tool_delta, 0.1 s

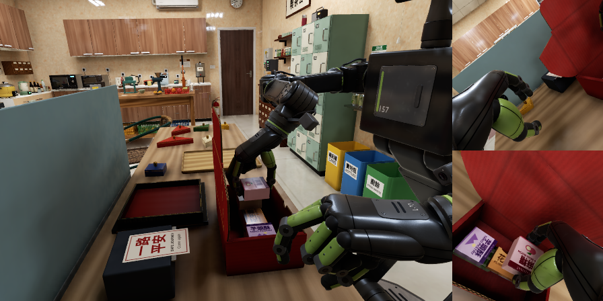R 54 269 539, 1 100 1, -99 1 -12, 54, tips 15 11 125, 23 79 125, 7 80 125, -10 42 56, -22 42 51. L 92 229 250, -51 85 15, 82 53 -22, 46, tips 15 -16 124, 24 -77 125, 7 -78 125, -10 -40 66, -21 -39 60. Base. Camera 1187, -1 31 95, 100 3 0

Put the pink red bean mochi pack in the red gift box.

R514502500500501501485t501508499i500496499m500496499r500499500l501499501 L500500500500500500499t500500500i500499500m500500500r500500500l500501499 B500500500
